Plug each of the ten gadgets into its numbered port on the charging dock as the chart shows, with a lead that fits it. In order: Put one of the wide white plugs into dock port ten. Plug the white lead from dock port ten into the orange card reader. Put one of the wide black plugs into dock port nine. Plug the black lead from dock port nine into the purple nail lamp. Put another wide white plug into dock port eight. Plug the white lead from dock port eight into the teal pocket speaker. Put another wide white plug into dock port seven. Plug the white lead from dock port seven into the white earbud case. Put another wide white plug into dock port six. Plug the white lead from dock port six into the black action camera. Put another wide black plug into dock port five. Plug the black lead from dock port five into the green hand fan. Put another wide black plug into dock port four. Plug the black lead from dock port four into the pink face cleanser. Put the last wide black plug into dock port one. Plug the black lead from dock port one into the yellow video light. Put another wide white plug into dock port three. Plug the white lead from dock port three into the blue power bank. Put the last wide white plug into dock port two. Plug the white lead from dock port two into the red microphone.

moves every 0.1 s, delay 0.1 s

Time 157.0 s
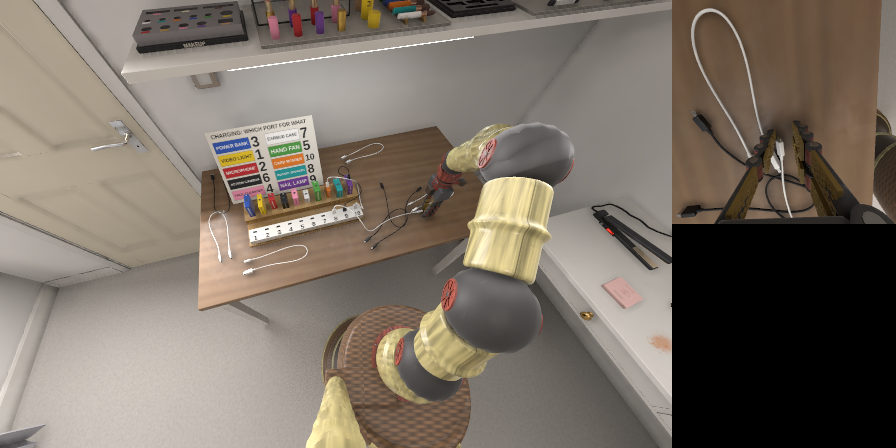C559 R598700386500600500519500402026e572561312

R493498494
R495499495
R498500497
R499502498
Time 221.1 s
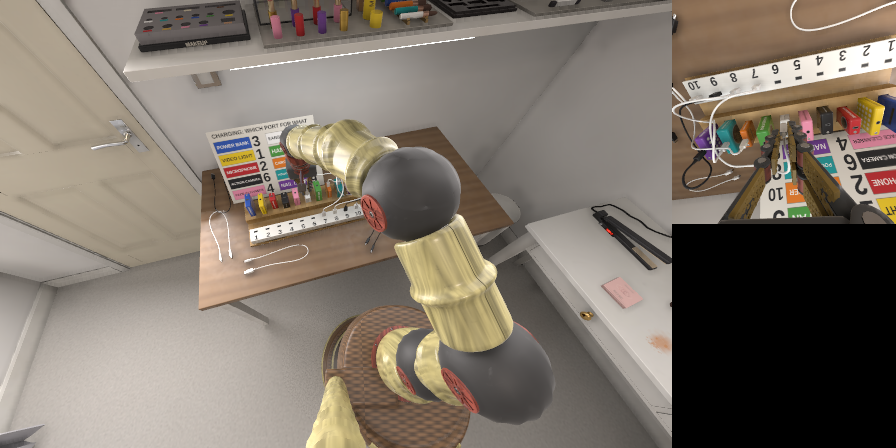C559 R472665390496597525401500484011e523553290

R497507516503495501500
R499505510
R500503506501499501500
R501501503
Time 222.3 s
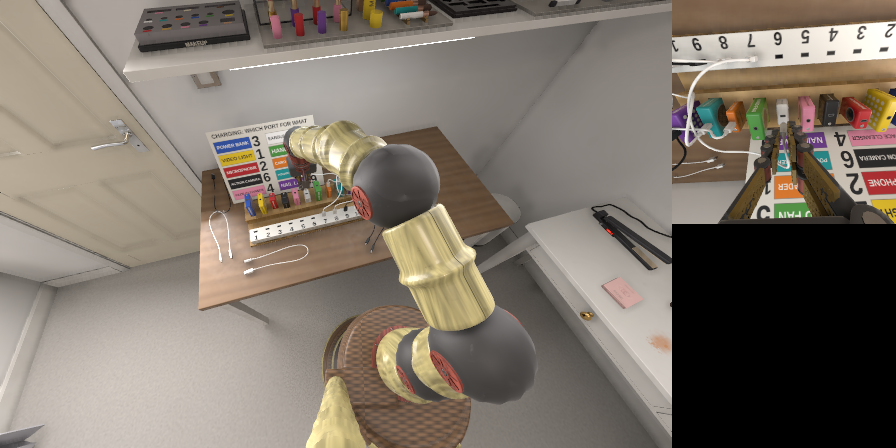C559 R469670399492595529403500475011e521557296

Re498509503
hold
R501498499
hold
hold
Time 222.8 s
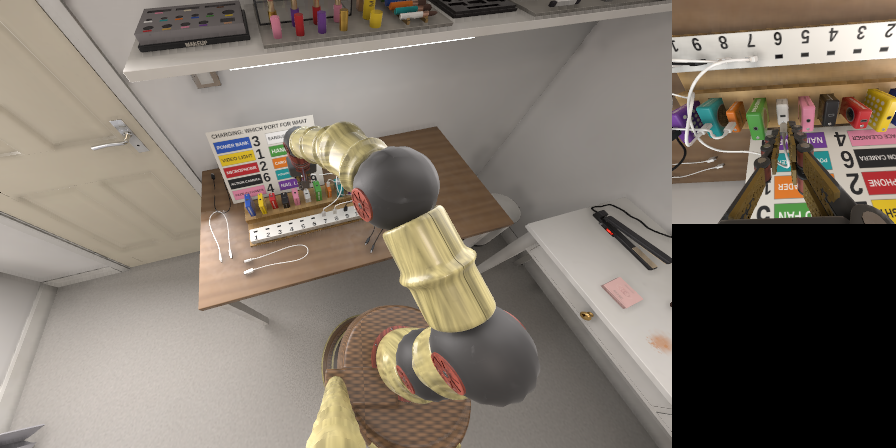C559 R469670399492595529403500475011e521557296

hold
R502502497
R503506495
R503509496
R501508498
R501507500
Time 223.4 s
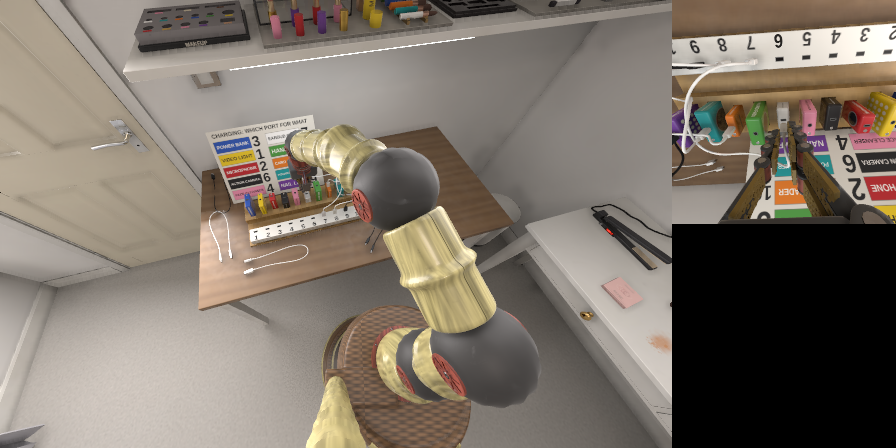C559 R470673398492595529403500475011e521558296

R500504502
R501502502
R501501501
R501501501
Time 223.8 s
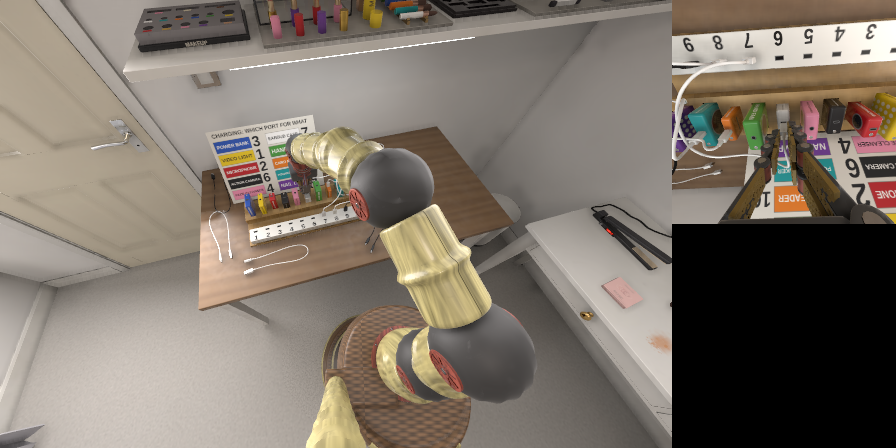C559 R470676398492595529403500475011e520559297

R500502501
R500503500500498500500
R501506499500497500500
R501508499500501500500
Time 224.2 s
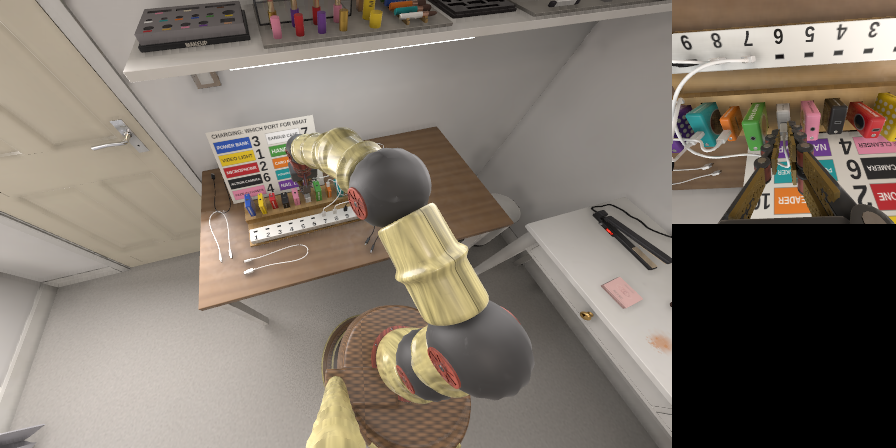C559 R469677399492595529404500474011e520560299

R501511499500506500500
R501510499500504500500
R501509499500499500500
R501506498500497500500
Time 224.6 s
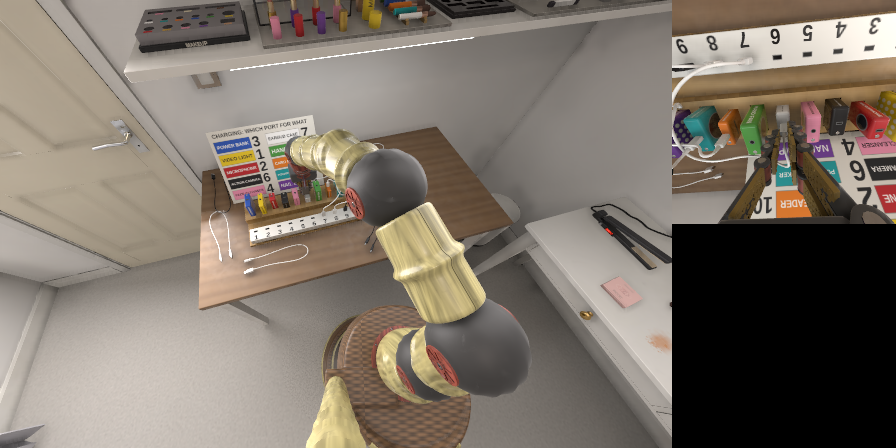C559 R469678400493595529403500477011e519561300

hold
hold
R501505499
R501503499
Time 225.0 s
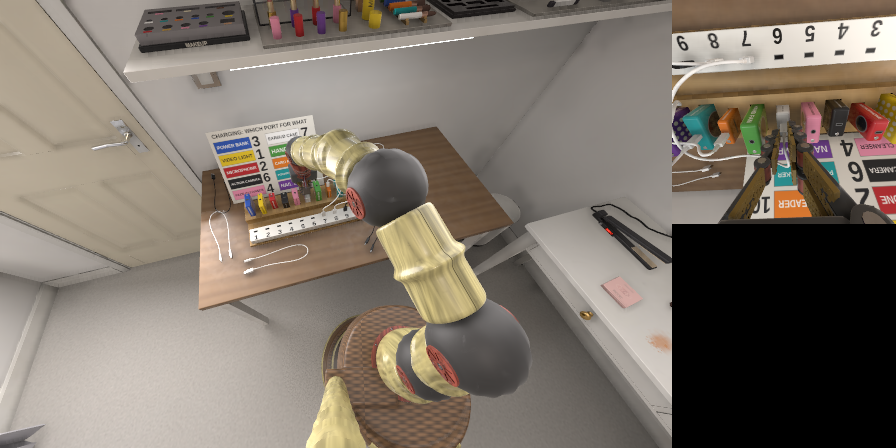C559 R469678400493595529403500475011e519561300

R501500499
R501497499
R501495499
R501494499
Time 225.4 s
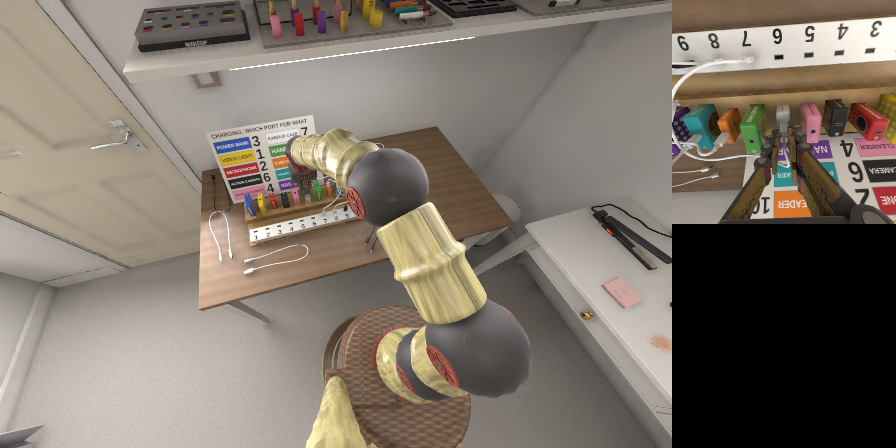C559 R469678399493596529403500475011e519560299

hold
R501495499
hold
R501497499
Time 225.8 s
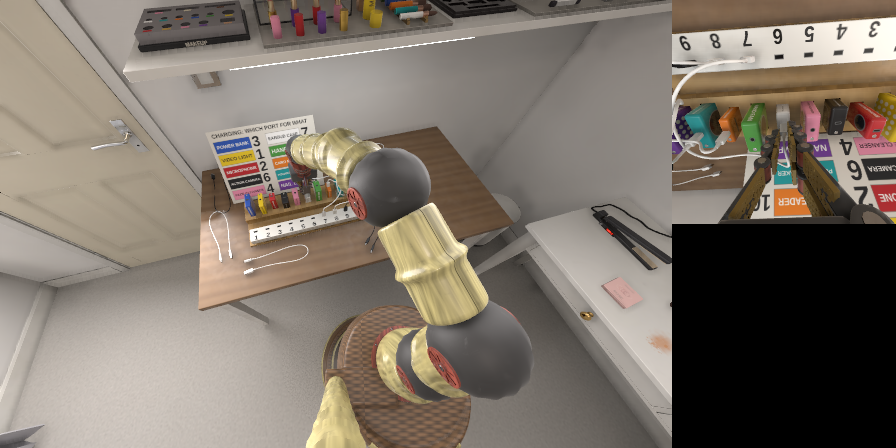C559 R470677399493595529403500475011e520560298

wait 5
R501497499
hold
hold
hold
R501500499
R501502499500500500516
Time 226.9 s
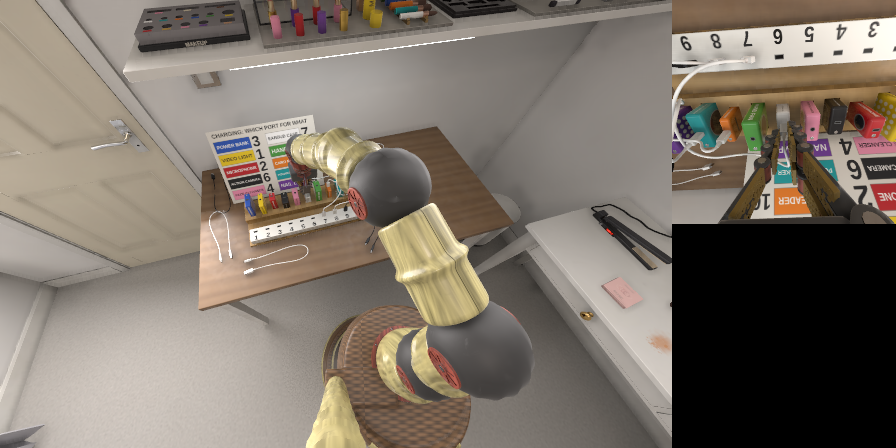C559 R470677399493595529403500475011e520560298

R501502499
hold
hold
hold
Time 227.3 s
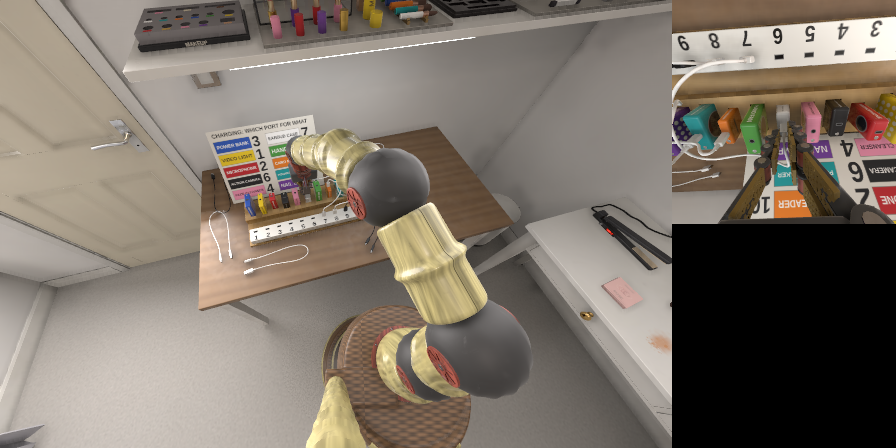C559 R470678399493596529403500475011e520560298

hold
Re500507500
hold
R501498498
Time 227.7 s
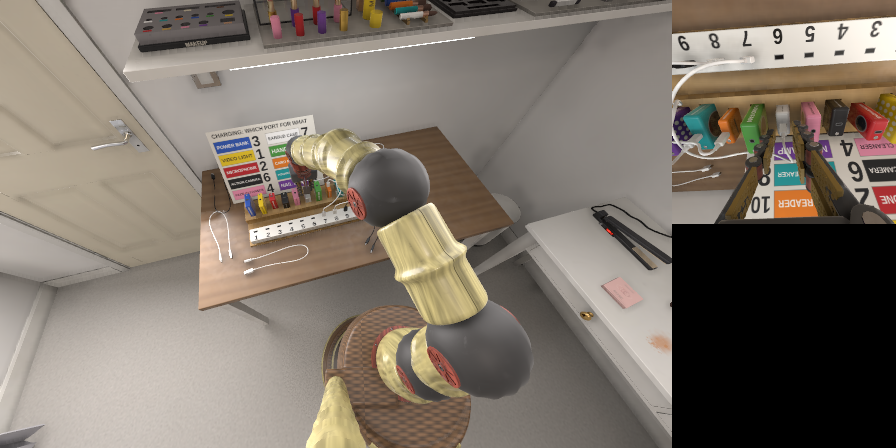C559 R470678399493596529403500475027e520561298

R502498493
R503497488
R504494481
R504492477
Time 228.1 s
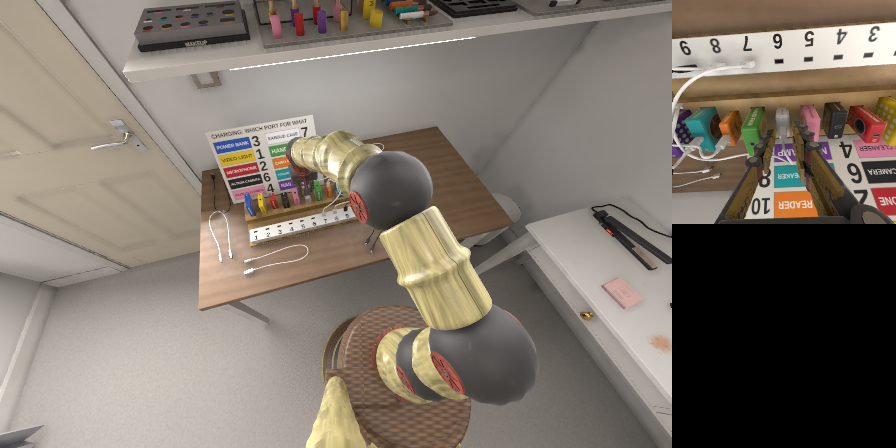C559 R470678396493596529403500475027e520560296

R502490475
R500489476
R498489481
R498491487
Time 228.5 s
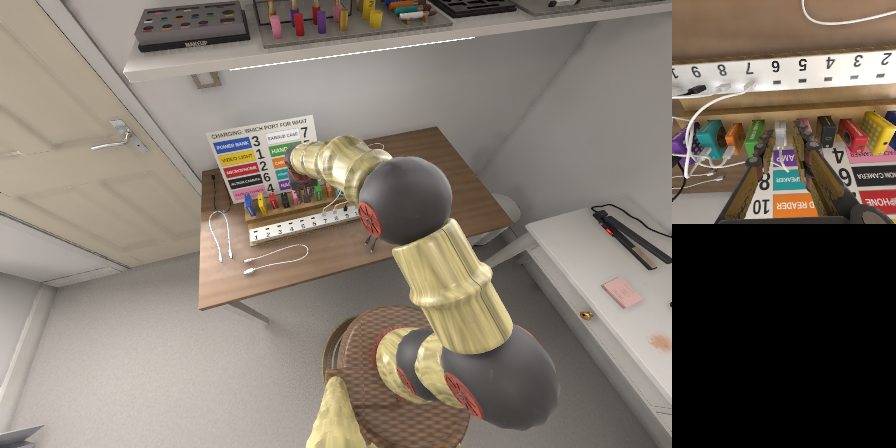C559 R470674387493595529403500475027e523555289

R499495494
R500497498
hold
hold
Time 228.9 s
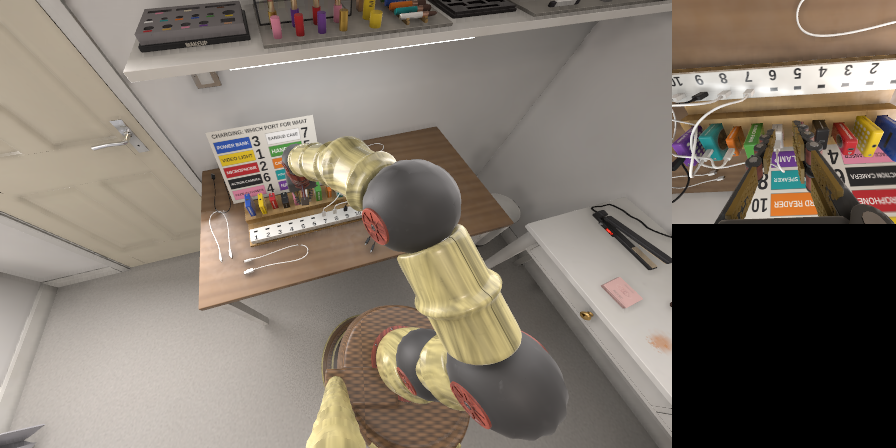C559 R470673384493595529403500475027e523554287

R501492498
R501485499
R502472501500501500500
R504463505500503500500
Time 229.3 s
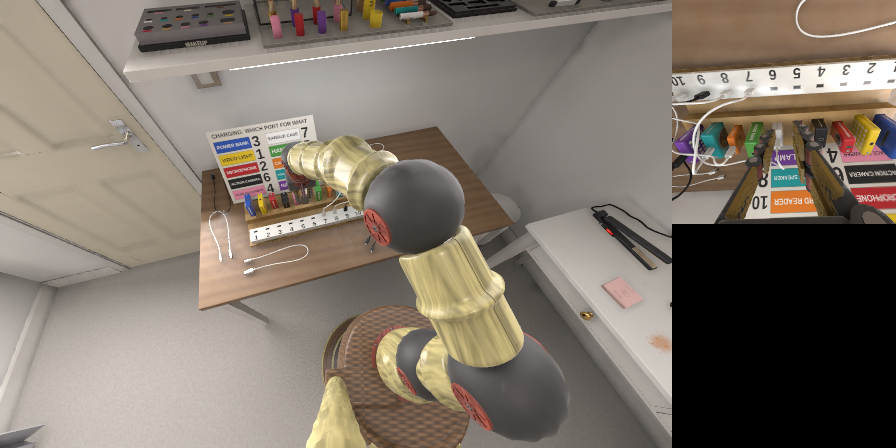C559 R470670384493595529403500475027e524553286

R507456515499506500500
R510457524497509500500
R515466535496512499500
R521478542496515499500
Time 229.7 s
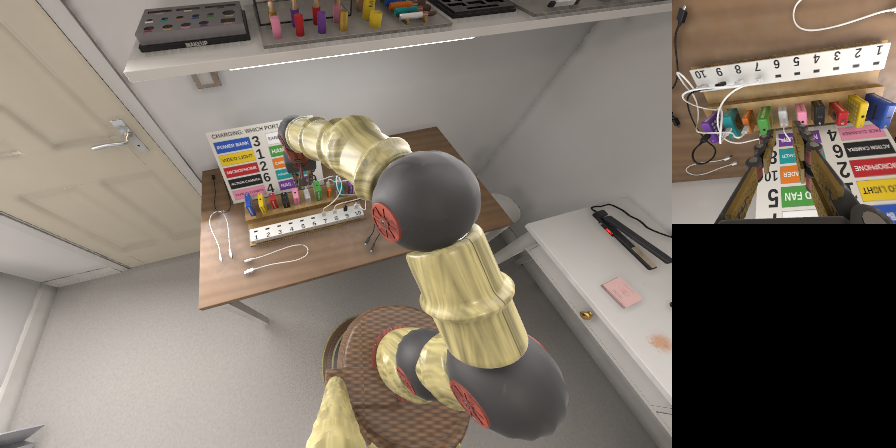C559 R472653390495596528402500483027e525549286

R527490546496516500500
R531498546497516500500
R535504544497515500500
R537507541497515500500
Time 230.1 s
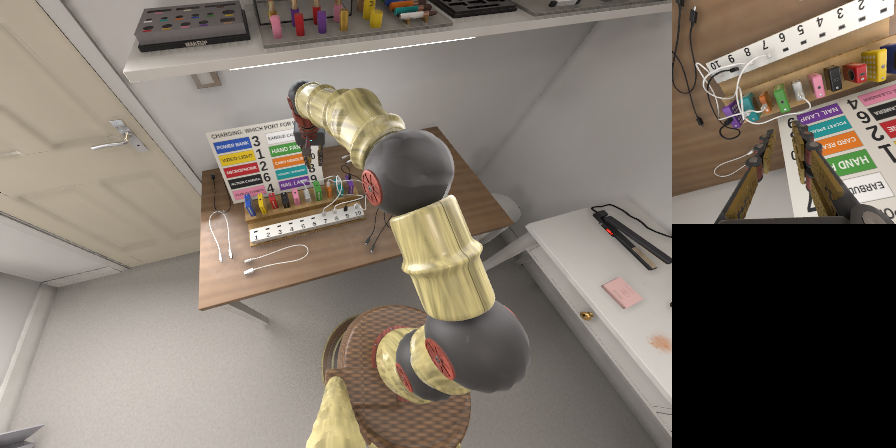C559 R482648408501598521400500505027e524554300

R540509539498515500500
R541511537498514500500
R543513534498514501500
R545515532497514501500
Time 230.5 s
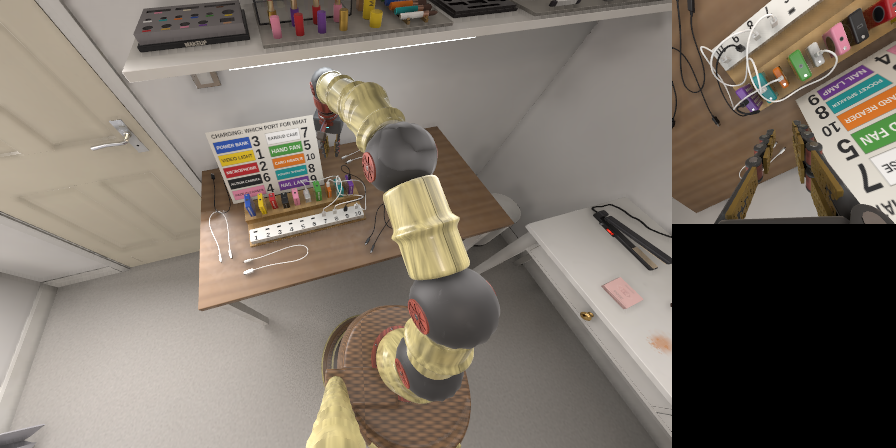C559 R498653426504599516403500526027e527563316

R547516529498514501500
R548516527498514501500
R549516523498514501500
R550517520498514501500
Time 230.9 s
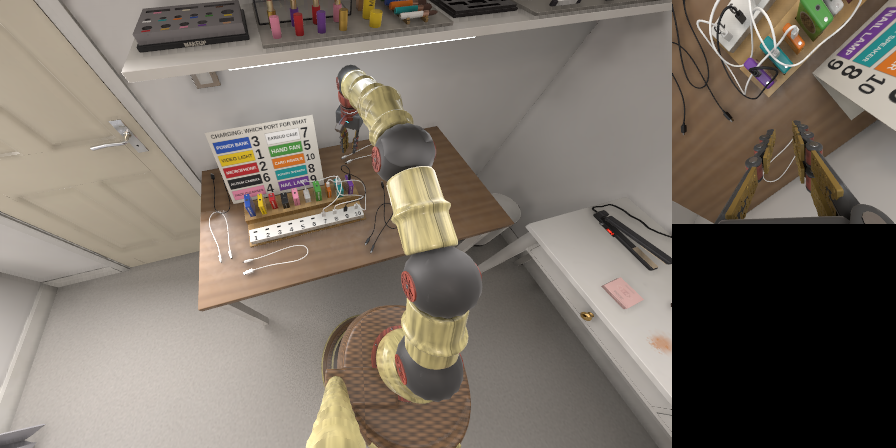C560 R517660438505599510411500545027e533573329

R551519517498514502500
R552519514498514502500
R552520510498514502500
R551520506498514502500
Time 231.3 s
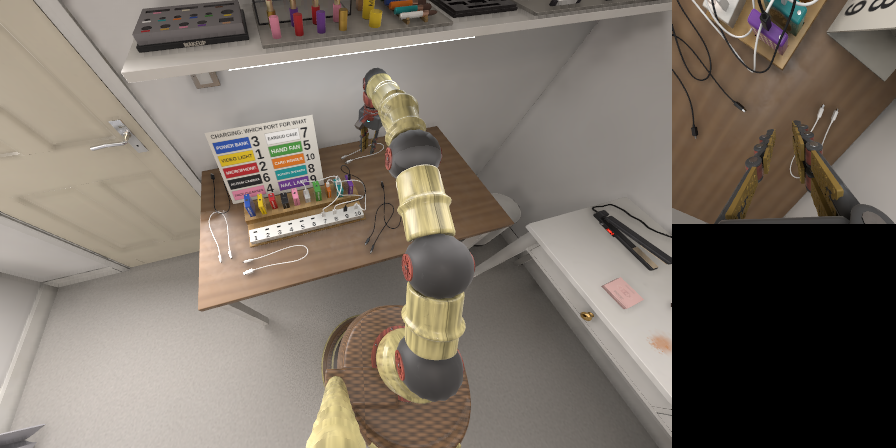C560 R539669446503600504422500563027e543584339

R549519501498513502500
R544518498498511502500
R532513496499508501500
R519507497500505500500
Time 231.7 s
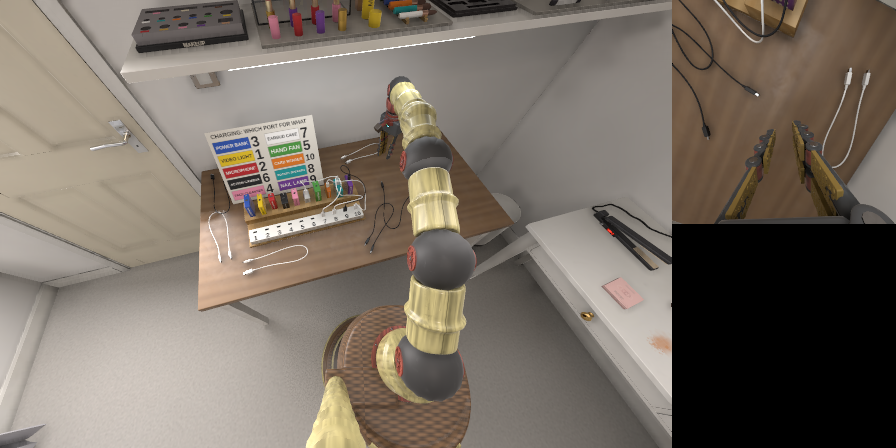C560 R559678448500600500436500576027e553592343

R508502497
hold
hold
R500498499
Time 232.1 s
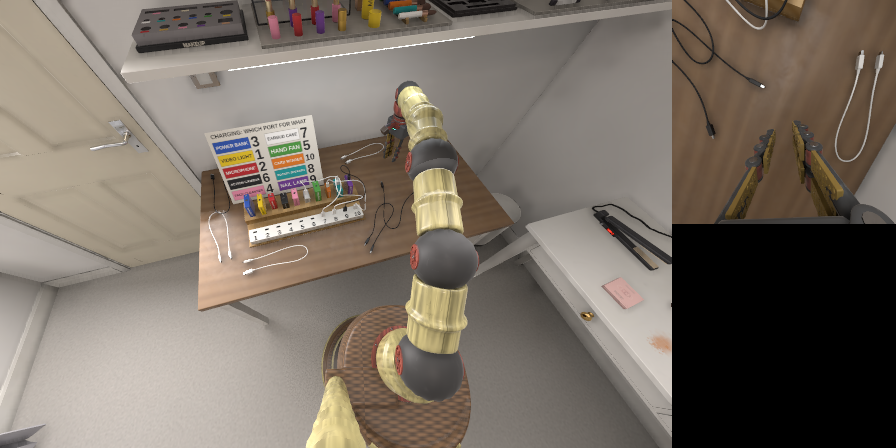C560 R564680447500600500439500579027e555593343

hold
B503507500
B507520500
R498499499500500500500 B512534500
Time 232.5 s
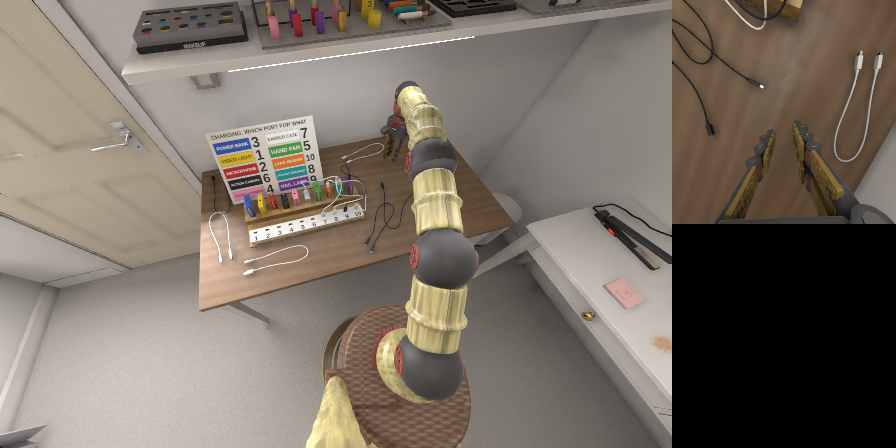C559 R563680448500600500439500579027e555593344

B517545500
B520552500
B521556500
B520556500
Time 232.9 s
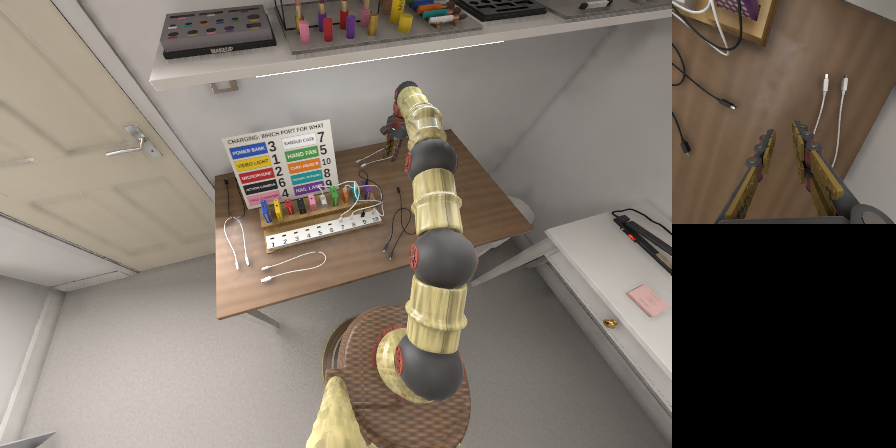C560 R564680448500600500439500579027e558593343

B519551500
B516543500
B512532501
B506518501
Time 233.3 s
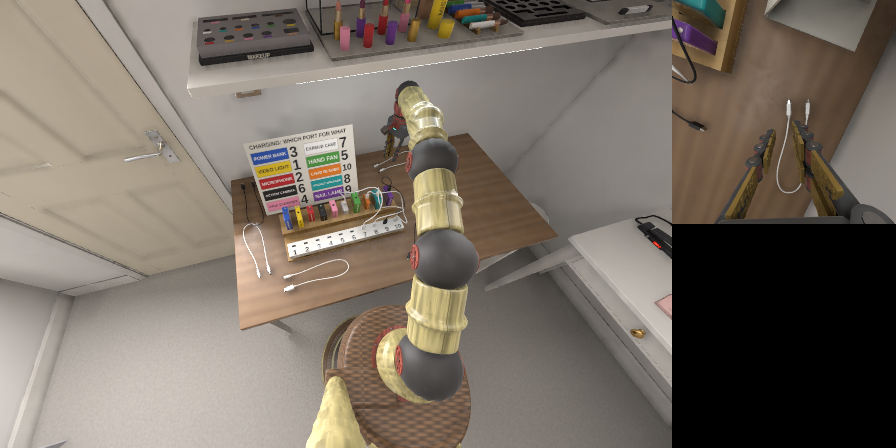C560 R565680447500600500439500579027e559592342

hold
hold
hold
hold
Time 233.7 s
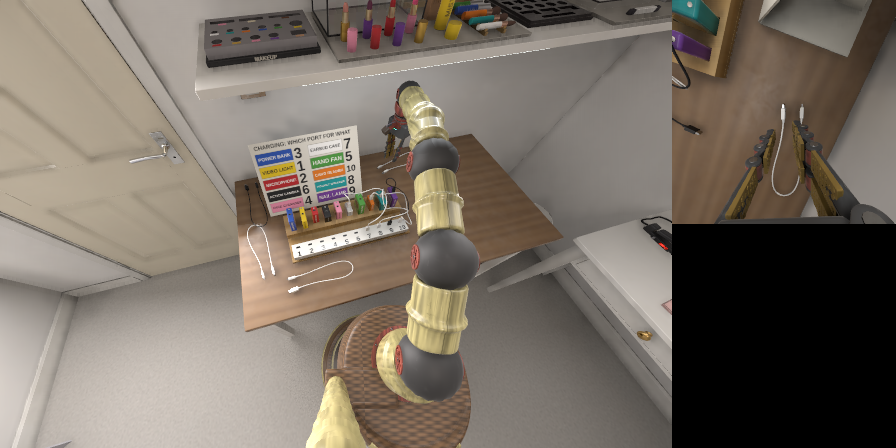C560 R564680447500600500439500579027e556592343

hold
hold
hold
hold
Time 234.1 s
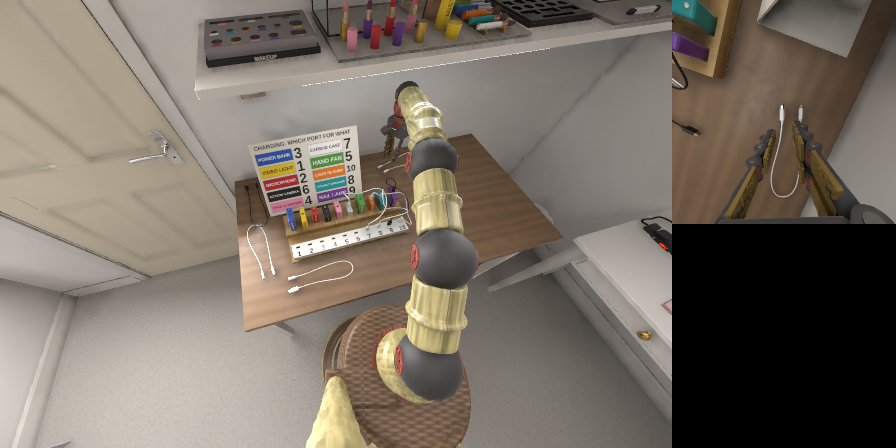C560 R564680447500600500439500579027e556593343

hold
hold
R501502497500501500500
R501507496500503500500
R501516495500505500500
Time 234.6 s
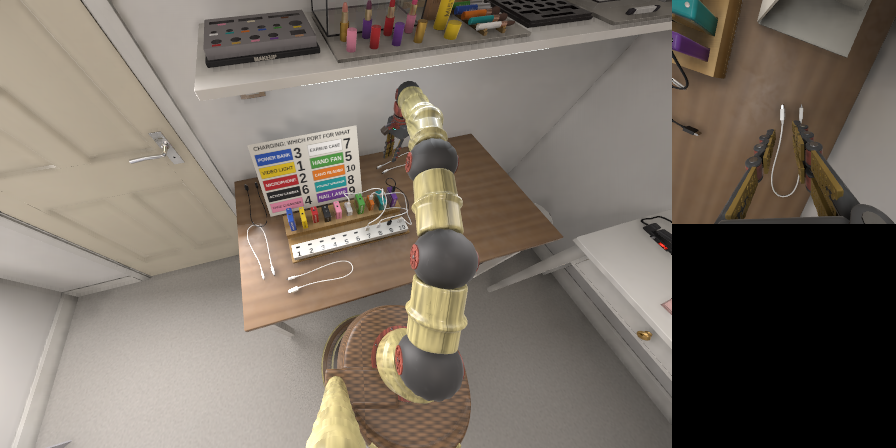C560 R564681447500600500439500580027e556593343

R502523495500506500500
R502527495500504500500
R501526497501503500500
R500523498
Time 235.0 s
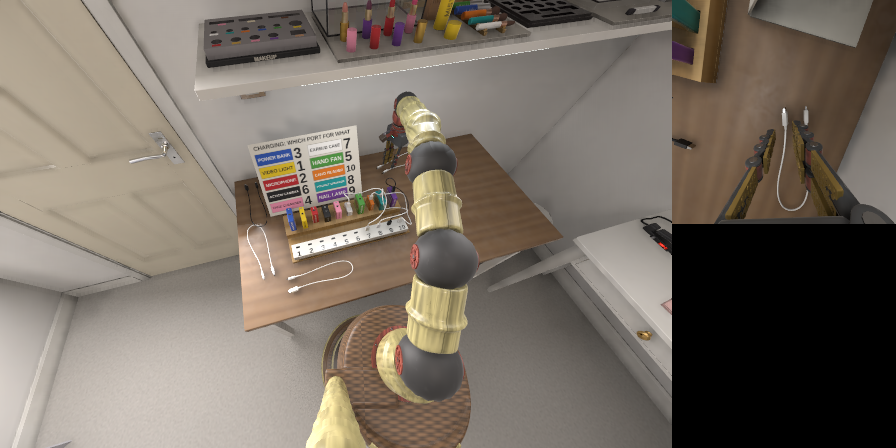C560 R565690446500600499445501584027e556596344

R500519498
R501513498
R501508498
R500504498
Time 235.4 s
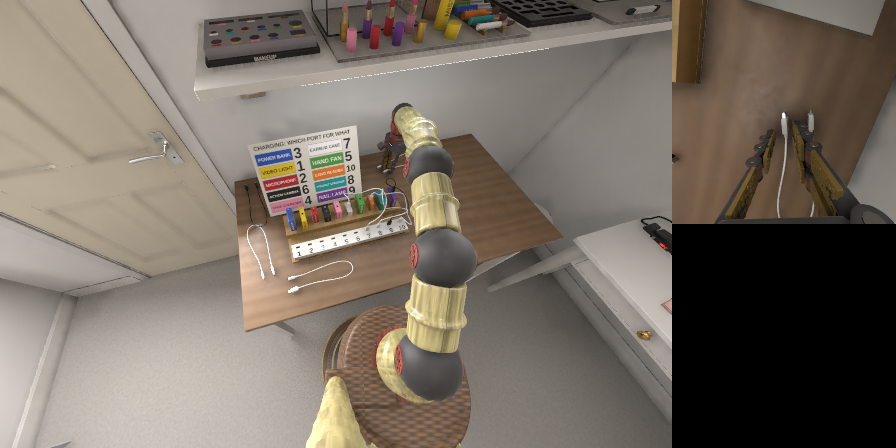C560 R565699446500600500446500584027e556599345

R500502499
hold
hold
R500500498
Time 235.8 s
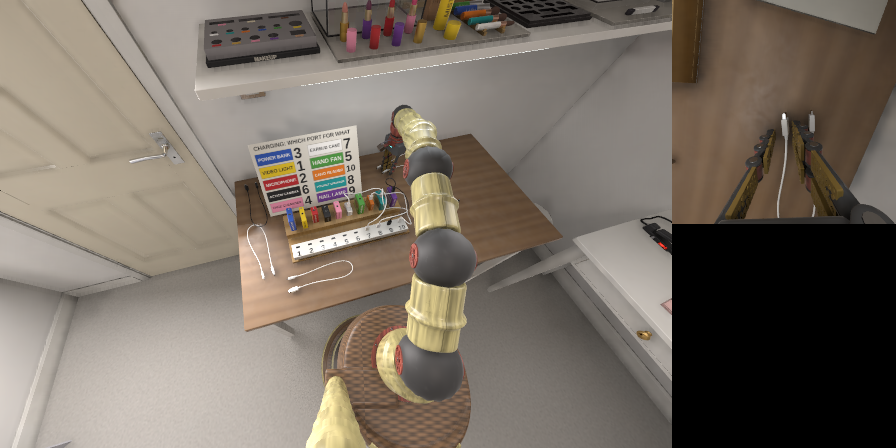C559 R565700446500600500446500584027e556600345

R501499499500500500490
R501499499500500500473
hold
hold
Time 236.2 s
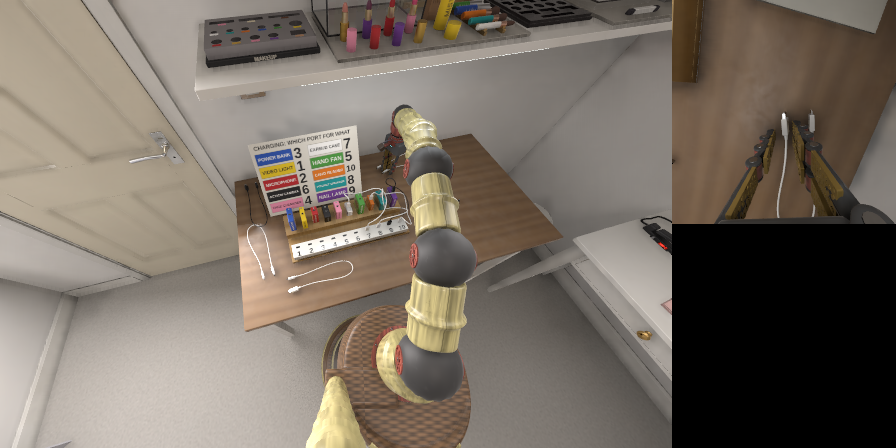C560 R565700446500600500446500584027e556600345

hold
hold
hold
R500497498
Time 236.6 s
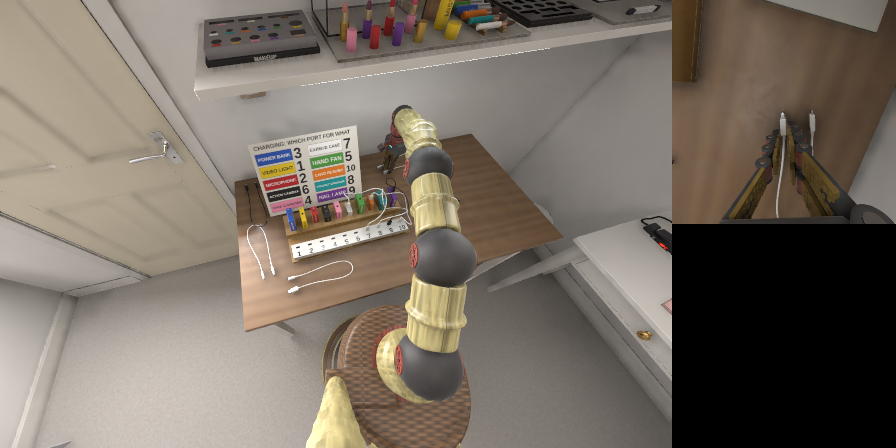C560 R565700446500600500446500584008e556600345

hold
hold
hold
R501494499
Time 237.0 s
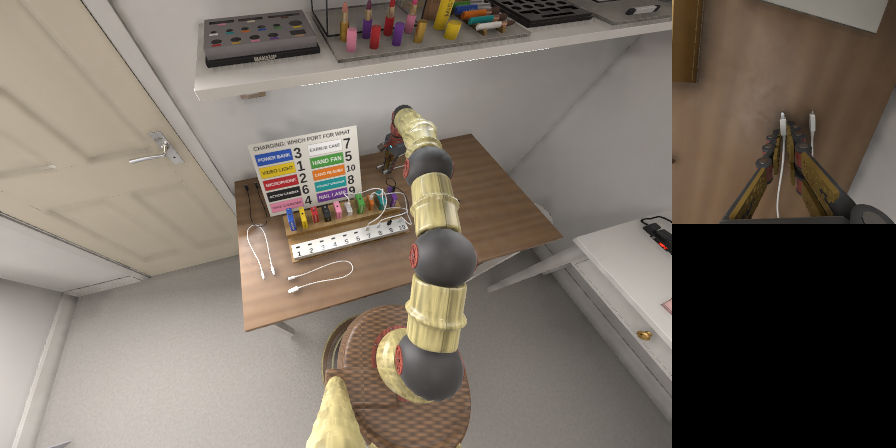C560 R565700446500600500446500584007e556599345

R501489498
R503479497502501500500
R505471495504501500500
R507462493508502499500
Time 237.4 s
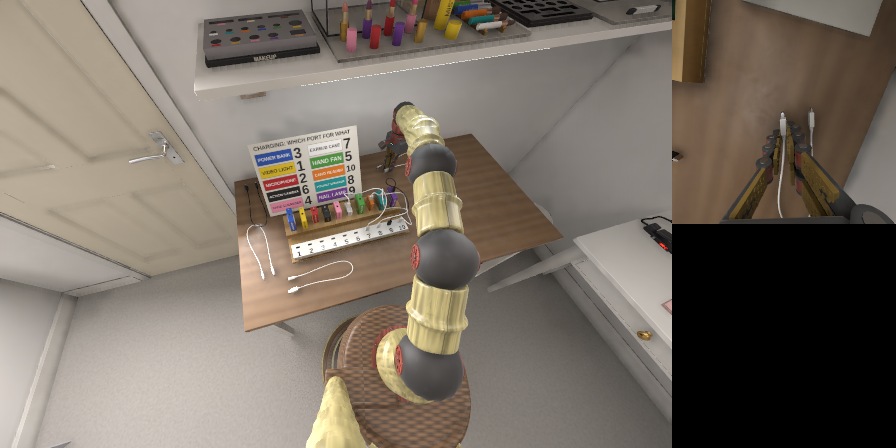C560 R565695445500600502447498585007e556596343

R508460492511503499500
R509460492515504499500
R509464492517504499500
R510465492518504499500
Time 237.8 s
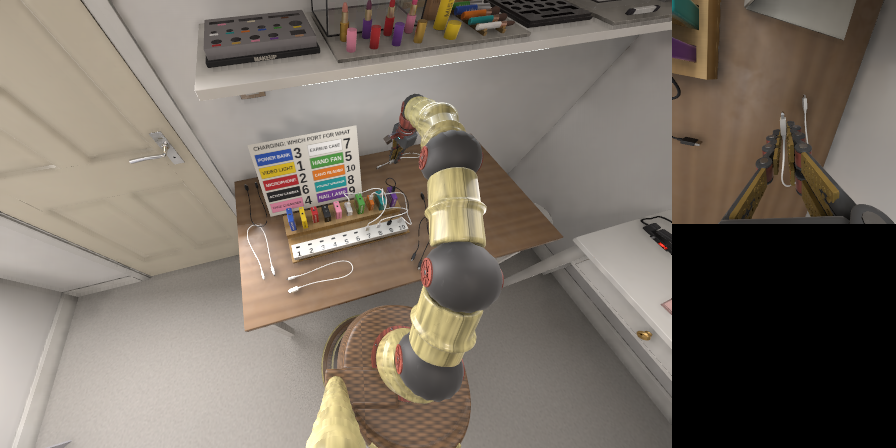C560 R569679443502598521451483585007e557578331

R510463491518504499500
R512458490517505499500
R514455488516505499500
R515452486515505499500
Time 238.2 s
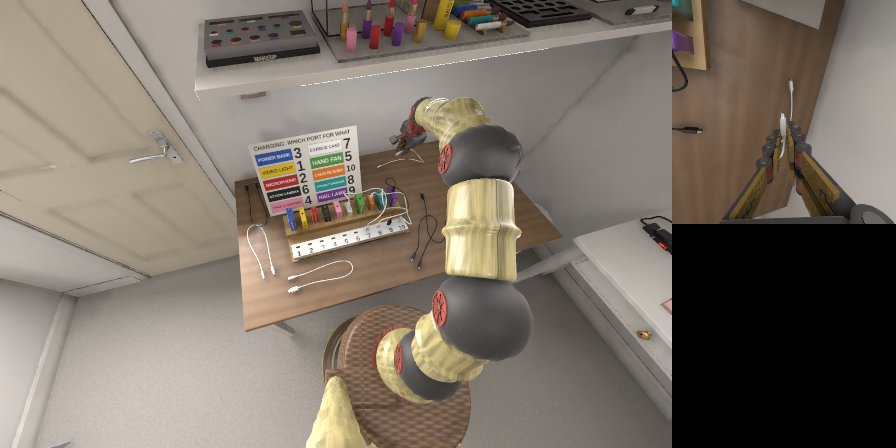C559 R574663440506589545456462581007e557563314

R516452485514505500500
R517451485513505500500
R518451484513506500500
R517451483513506499500
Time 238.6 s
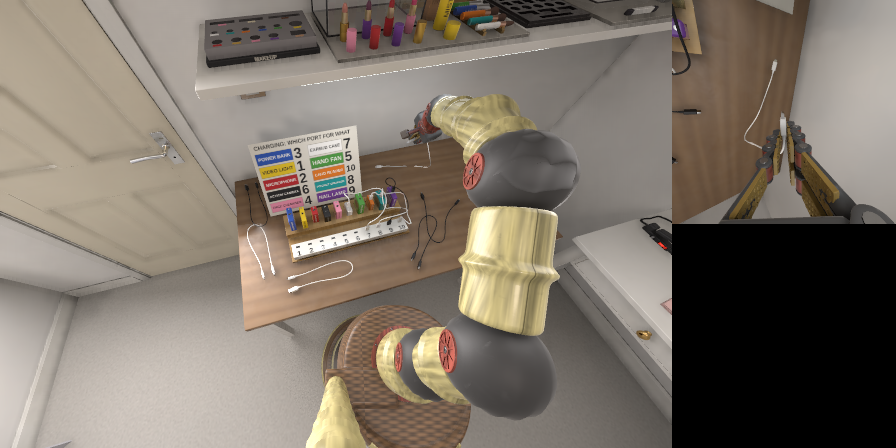C559 R580643434510578562462445575007e557552296

R518450481512505498500
R519450480511504498500
R520450479511503498500
R521450477509503496500
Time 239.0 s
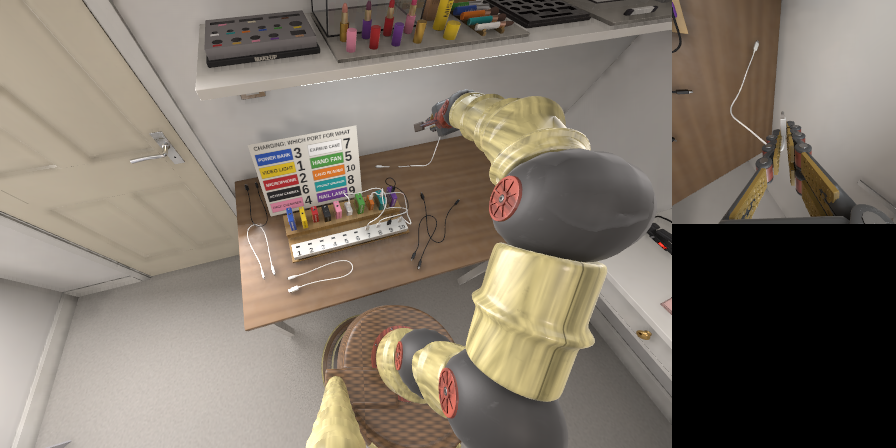C559 R588622426517565574465433566007e555544280

R521451475507503495500
R522453471504502495500
R523457468500502496500
R523463463495502497500
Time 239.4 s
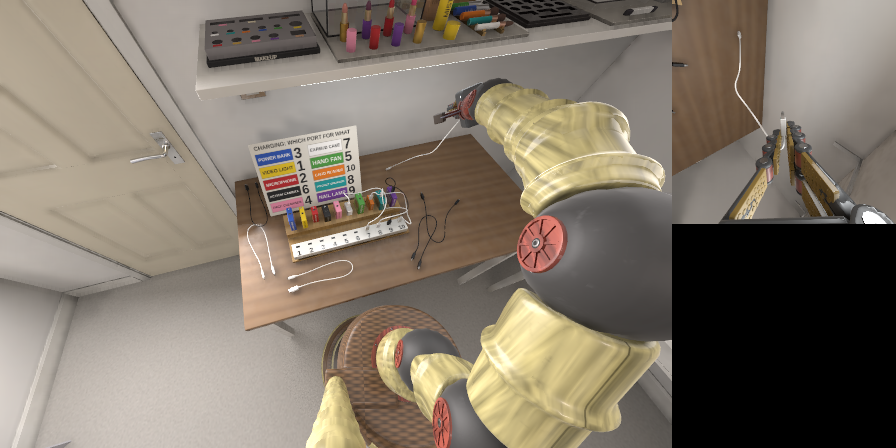C559 R597602415523556579463430561007e553539264

R523471459491503498500
R522485456487503499500
R520497455486503500500
R518512457485502502500
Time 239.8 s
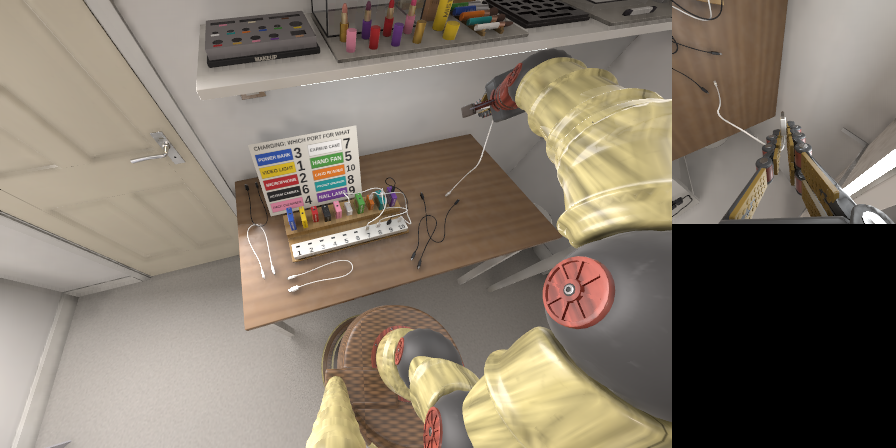C559 R606593398527566571463439570007e551536253

R514525461484502503500
R507536470484501504500
R500543478484501505500
R494545484484501505500
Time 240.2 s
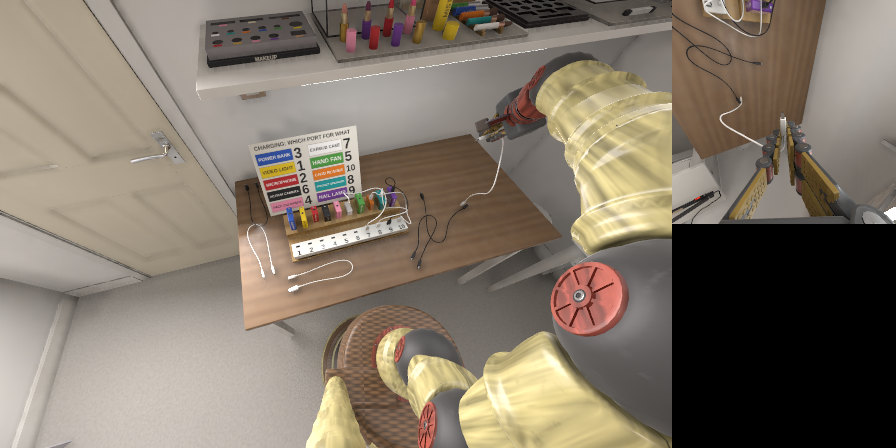C559 R610604384524580555467454582007e550535251

R490544488485501505500
R488541490486501503500
R487538490486502501500
R487536491488502499500
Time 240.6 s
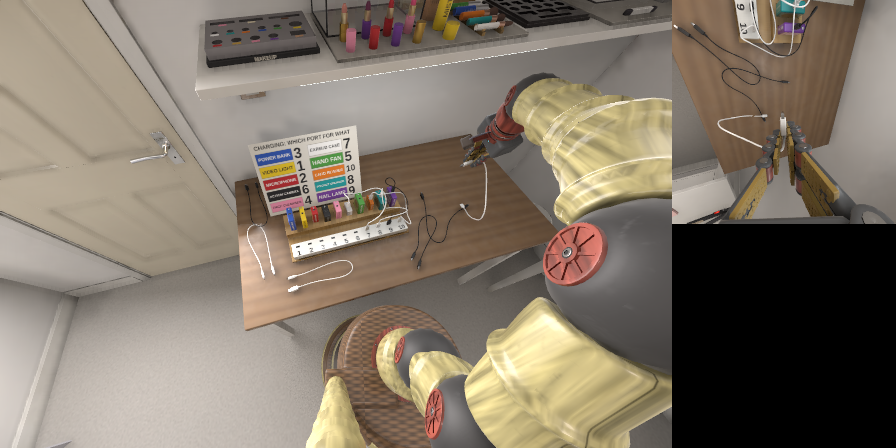C559 R606623379520591536471471591007e553536259

R486535492489502497500
R486535492490502495500
R487535493491502493500
R486536493493501491500
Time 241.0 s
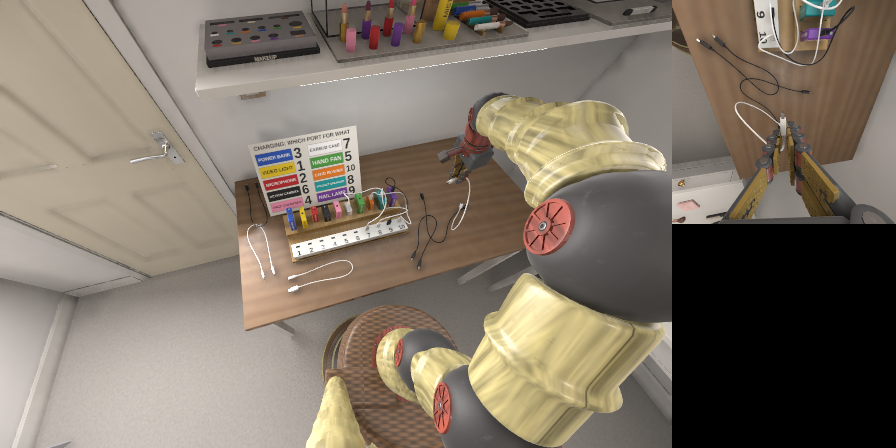C559 R601639376526594520473487595007e554538267

R486536493495501489500
R485538492498501488500
R484540492500500487500
R483542492501499487500
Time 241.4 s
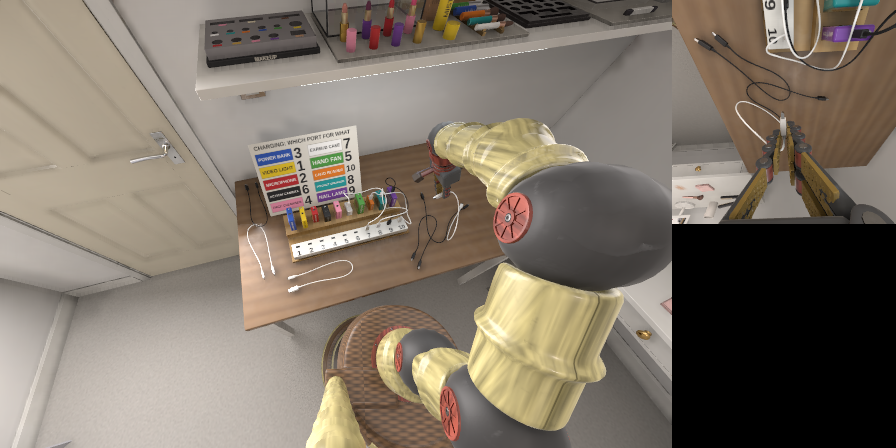C559 R595656374542590513474498596007e553542273

R482544493502500487500
R482545493503500488500
R483545493503499490500
R484541493503499494500
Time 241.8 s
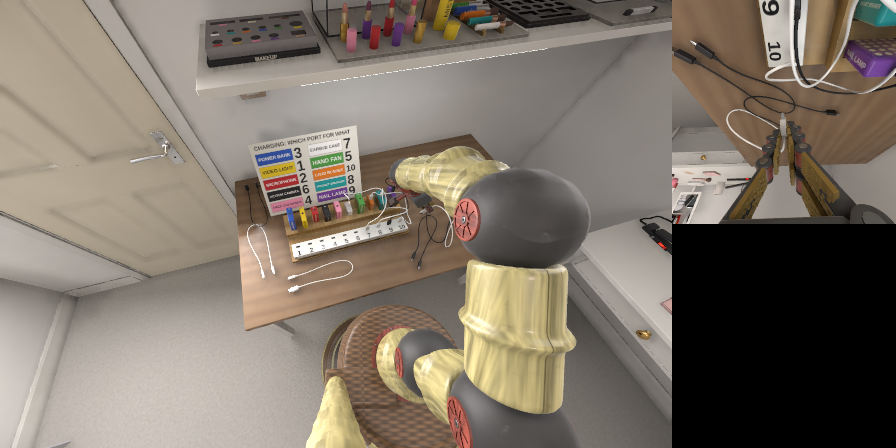C559 R587675371558580515474501596007e548550280

R486536493502500497500
R489528494
R493521496
R496512497
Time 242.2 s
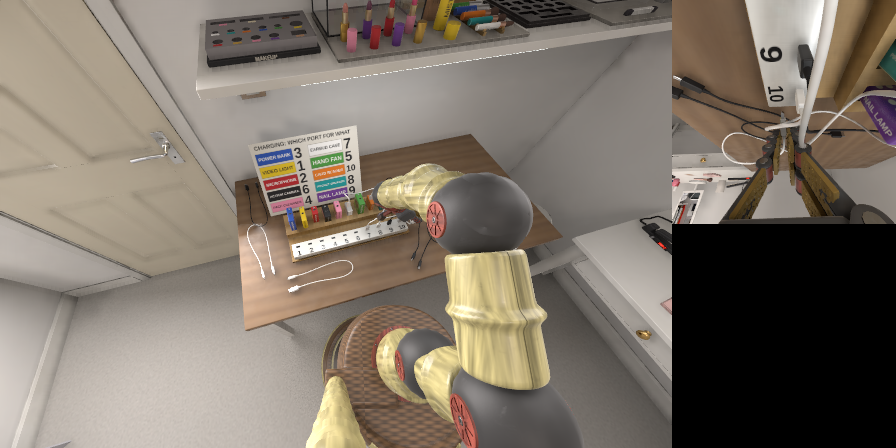C559 R582690369562576517474500596007e545559286

R498506498
hold
hold
R501499499
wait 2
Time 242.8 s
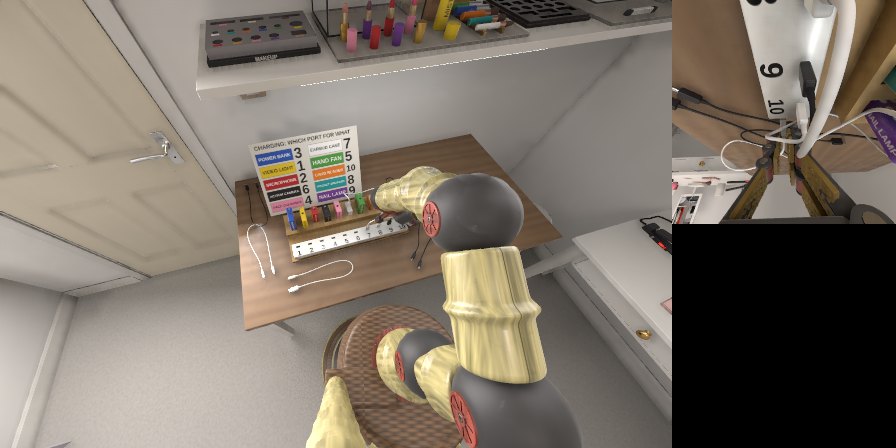C559 R580692369562577517473500596007e544561288

hold
hold
R500499499
hold
R501499499
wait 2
R499498499500500500509
R497498498
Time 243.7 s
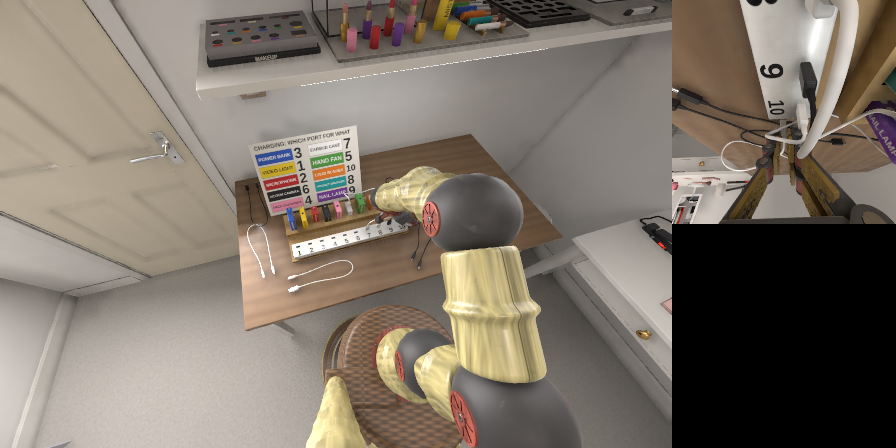C559 R580693369562577517473500596007e544561288

R495497497
R494496496500500501500
R495496496498500506500
R496497497497500511500
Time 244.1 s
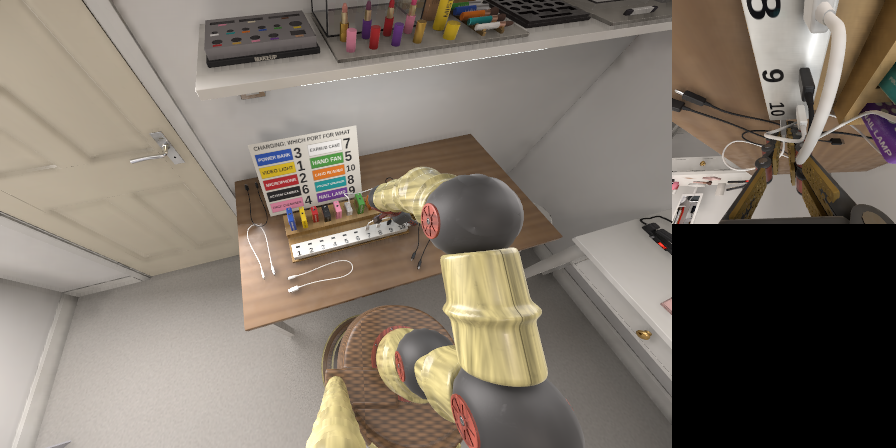C559 R578692368561577517473500596009e543560287

R498497498496500515500
R499498498495500517500
R500498498494500518500
R501498499495500518500
